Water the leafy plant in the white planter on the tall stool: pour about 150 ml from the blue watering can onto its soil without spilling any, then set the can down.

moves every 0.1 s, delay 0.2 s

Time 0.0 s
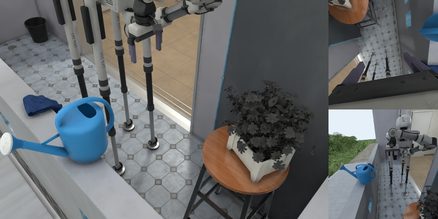C543 R482643478500600500428500431110e544613538

hold
R500497500
R500490500e500491500
R500482500e500482500
R500477500e500477500
R500475500e499477500
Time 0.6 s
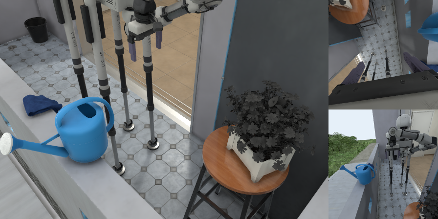C543 R483640478499600500428500431110e544612538

R500476500e499478500
R500480500e500480500
R500487500e502483500
hold
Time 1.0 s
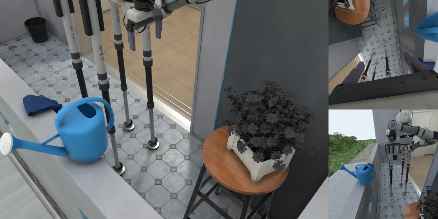C543 R482630478500600500428500431110e544602538

hold
hold
hold
hold
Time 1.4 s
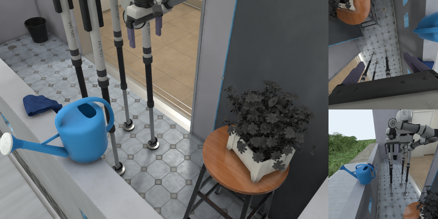C543 R483628478500600500428500431110e545598538

R498500499500502500500
R497500496500505500500
R495500493500508500500
R492501491500511499500
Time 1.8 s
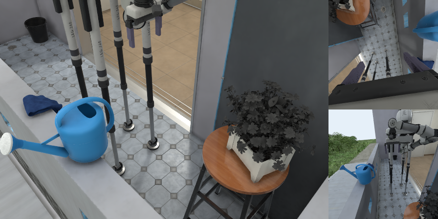C543 R482628478500600500426500433110e544598537

R490501489499514499500
R488501486499516500500
R487501485500518500500
R487501485500518499500
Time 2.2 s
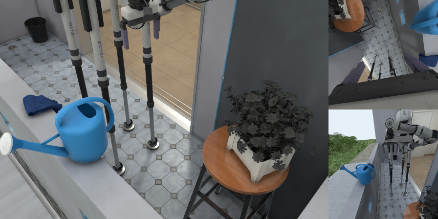C543 R479628474500600500417500444110e543599531

R487500485499518500500
R488500485499518500500
R488501485499518500500
R487501484498518500500e490503483
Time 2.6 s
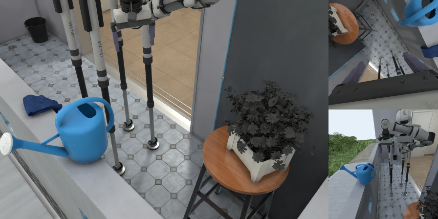C543 R473628467500600499404500471110e539602521

R486501484497518500500
R485501484497518499500
R485501483497518500500
R485501482496518500500
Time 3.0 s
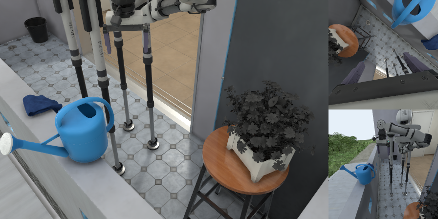C543 R467628460500600496400500498110e535604513

R485502482496518501500
R485502482495517501500
R484502481494517502500
R483501480494517502500
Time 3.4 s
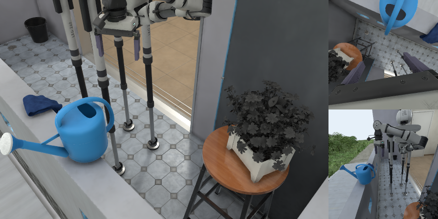C543 R461629453498600491403500525110e531607506

R483501480493517503500e493507489
R482502480492516504500e495508491
R482502480492515505500
R481502479491515506500
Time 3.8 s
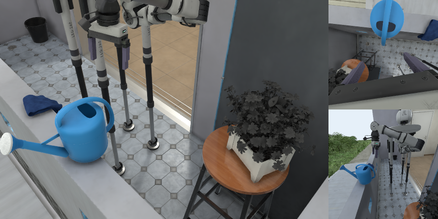C543 R453630444491598483412500548110e527611500

R481502478491514507500
R481502479491513507500
R483502482491511507500
R485501486493509507500
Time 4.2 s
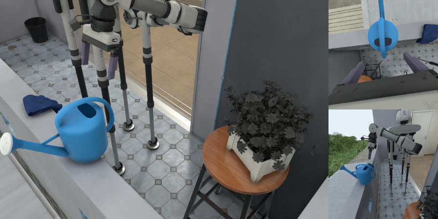C543 R445631435477594475425500566110e525617496

R489501490495506505500e500510497
R493501493497504504500e501506499
hold
R500500499
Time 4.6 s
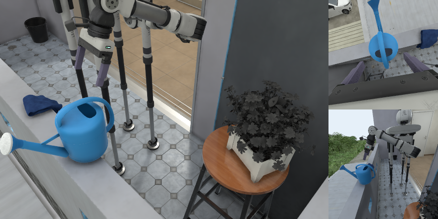C543 R439631430466589470433500575110e524623493

hold
hold
R501504500498500501460
R502508501497500503460
R503514501496500505460
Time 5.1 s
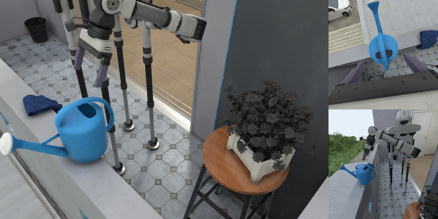C543 R439631429465588470434500575110e525624493

R504520502494500507500
R505527502492500509460
R505531502490500510471e524543520
R504532501491500510500
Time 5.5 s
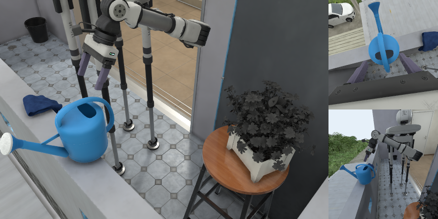C543 R440637430459584464434500575081e530632496

R502530500492500509500
R497525497494501507500
R493519494497501504500
R492514493
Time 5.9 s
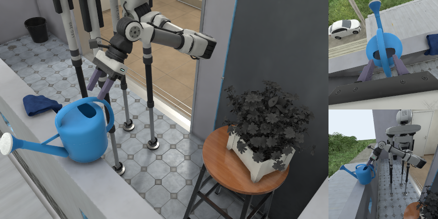C543 R442650430448572454434500575052e538650504

R494510495
R497505497
hold
hold
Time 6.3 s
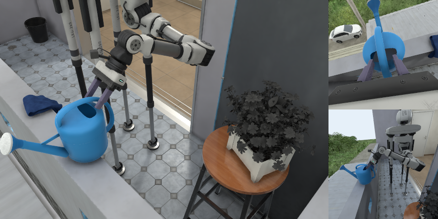C543 R439657428445568452435500576052e537657504

R500500500500500500460
R500500500500500500460
R500500500500500500460
R500500500500500500460
R500500500500500500467
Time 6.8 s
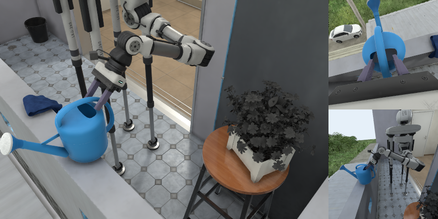C543 R439657427445568452435500576052e537657503

hold
hold
hold
hold
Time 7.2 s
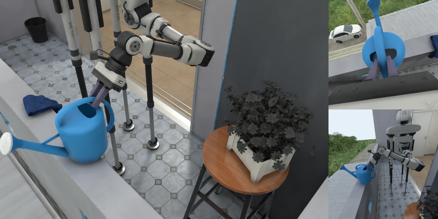C543 R439657427445568452435500576020e537657503

hold
R500496500
R500491500
R500483500e501486498
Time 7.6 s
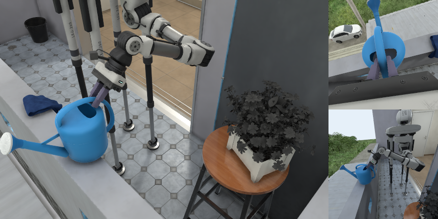C543 R439657427445568452435500576020e537657503

R500477501498499501500
R503471503497498502500
R506471504498497502500
R511471506498494502500
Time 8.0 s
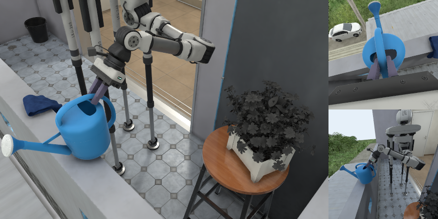C543 R439652427446570453434500575020e536652502

R515471509499492501500
R520468512499489500500
R524467514500487500500e510472514
R527466516500485500500
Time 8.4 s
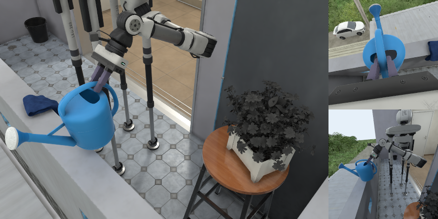C543 R443641430450570448428500570020e538645503

R528466517500484500500
R529466518500483500500
R530468518501483500500
R530470519501483500500
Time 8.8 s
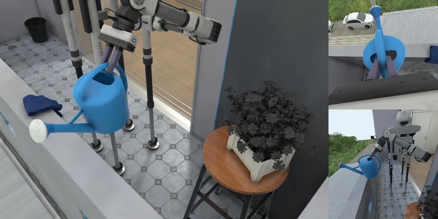C543 R454628436463572441415500552019e542633510

R530471519501483500500e506472520
R530472519500483499500e506472522
R531474519500483500500e505475523
R531477521501483500500
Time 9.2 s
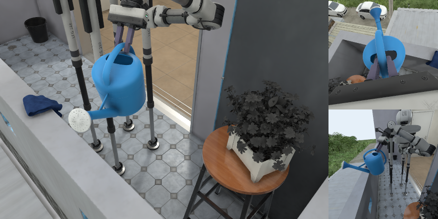C543 R467616444480575437404499529020e545621518

R531477521501483501500
R530478521500483500500
R530480521500483500500
R531482522501483500500
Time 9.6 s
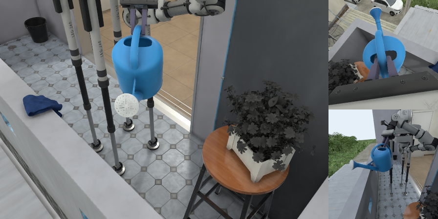C543 R478607451495577436400499507020e547612527

R531483523501482501500e501483527
R531485523500482501500e499477538
R531486523500483500500e499479540
R532490524501483500500e499486533
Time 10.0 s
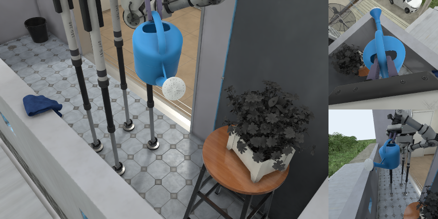C543 R493599461513579440402499478020e548605537

R532494524501483500500e501493527
R533499524500483501500e501496531
R534503525500483501500e498493541
R535510526500483500500e499498540
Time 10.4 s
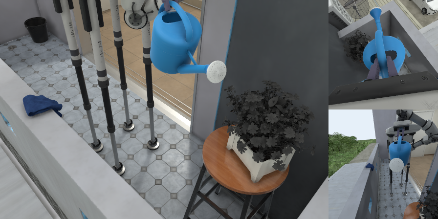C543 R507596471527581448411499454020e548599552

R534515524500484500500e502506532
R532521521500486501500e502509531
R529523519500489501500e497504536
R525523517500491500500e497505531
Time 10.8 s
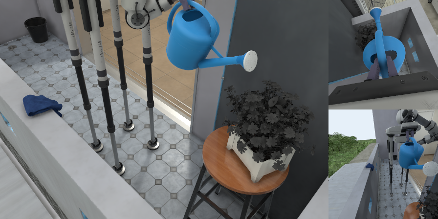C543 R522601481538582457426499433020e549599567

R520521515501492500500e500509521
R516518511501494500500e502510513
R513513508500496500500e501508510
R509509506499497500500
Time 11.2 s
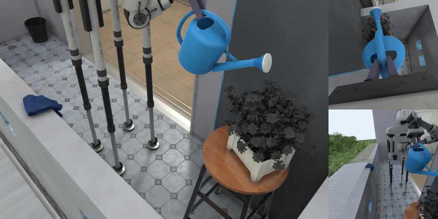C543 R533612488543583464437499423020e549603580

R505505505500498500500
R502501503500499499500
hold
hold
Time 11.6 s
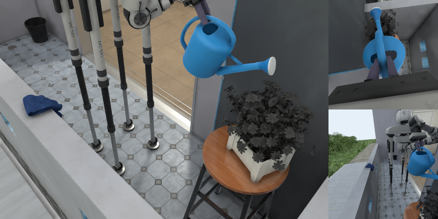C543 R538618491544583466441499420020e550606584

hold
hold
R499497500500500498500
hold
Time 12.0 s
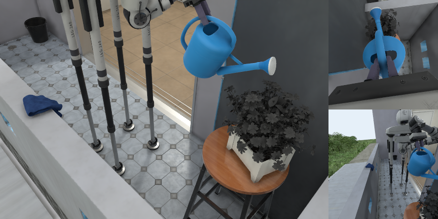C543 R538618491544583466441499419020e550606584

R500497500500500500500
R501497499501500502500
R502496497502500502500
R502495496502500502500
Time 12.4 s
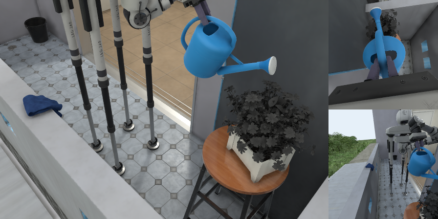C543 R538618491545583467441500419020e550606584

R502495496502500503500
R503496497503500504500
R503496496503500504500
R502495496503500504500
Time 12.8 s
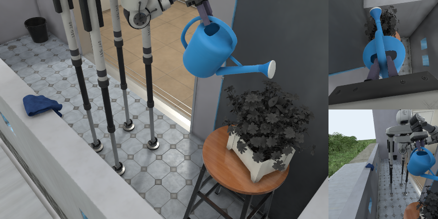C543 R539617489540587471441500419020e550605581

R502495496502499504500
R502496497502500503500
R502496498501500502500
R501496499501500502500
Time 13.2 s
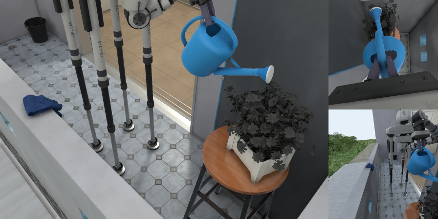C543 R540616487535590475441500419020e550604577

R501497499502500502500
R501495499502500502500
R501492499502500503500
R497489502502500504500
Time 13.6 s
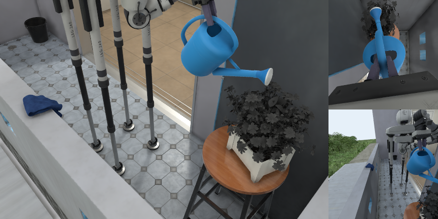C543 R541616486530593478441500419020e550604575

R491487507503500504500
R487487509503500503500
R489488508502500503500
R493489505502500503500
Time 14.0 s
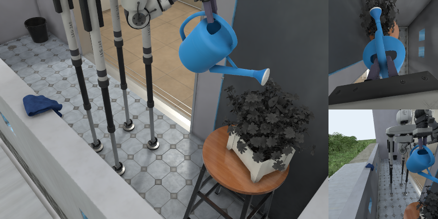C543 R541614486526595481441500419020e550602573

R496490503502500503500
R498492502502500502500
R499494500e497495500
R500496500
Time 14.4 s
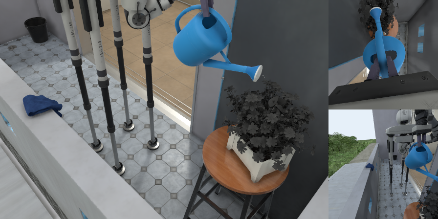C543 R537609489521597485441500419020e549600572

R500496501501500501500
R500497501
hold
hold
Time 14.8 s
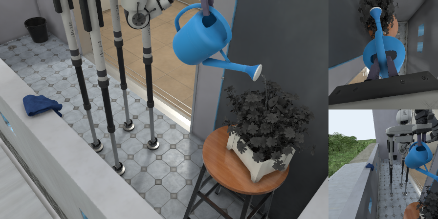C543 R537608489520597486441500419020e548599572

hold
R499497501501500501500
hold
hold
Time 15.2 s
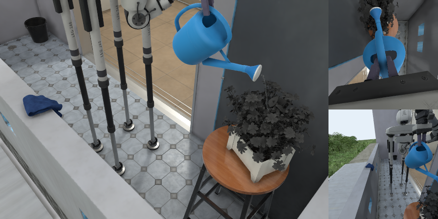C543 R537608489520597486441501419020e548599572

hold
hold
hold
R499497500500500501500
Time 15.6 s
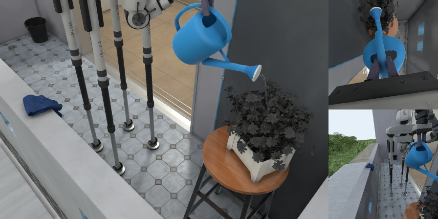C543 R537608489520597487441501419020e548599571

hold
hold
hold
hold
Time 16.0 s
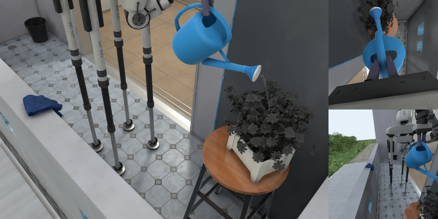C543 R537608489519597486441500419020e548599571

hold
hold
hold
hold
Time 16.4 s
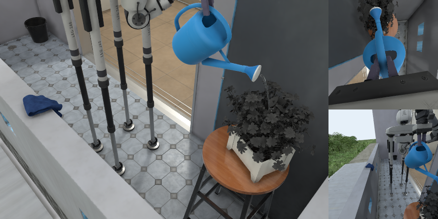C543 R537608489519597486441500419020e548599571

hold
hold
hold
hold
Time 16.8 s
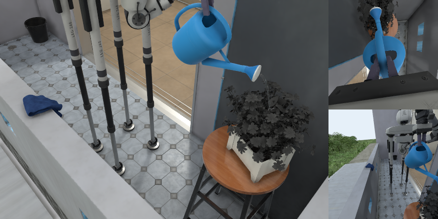C543 R537608489519597486441500419020e548599571

hold
hold
hold
hold
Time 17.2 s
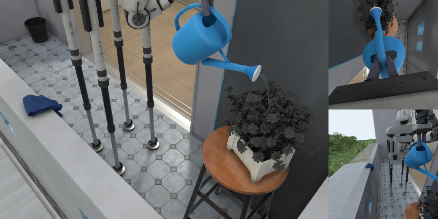C543 R537608489519597486441500419020e548599571

hold
hold
hold
hold
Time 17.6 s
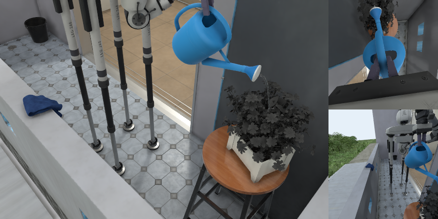C543 R537608489519597486441500419020e548599571

hold
hold
hold
hold
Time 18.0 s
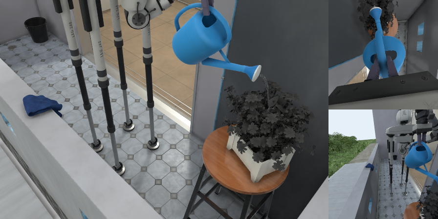C543 R537608489519597486441500419020e548599571

hold
hold
hold
hold
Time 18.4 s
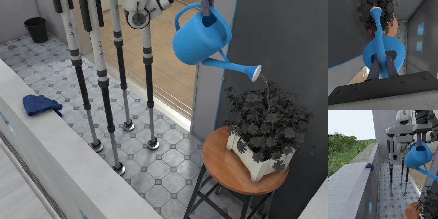C543 R537608489519597486441500419020e548599571

hold
hold
hold
hold
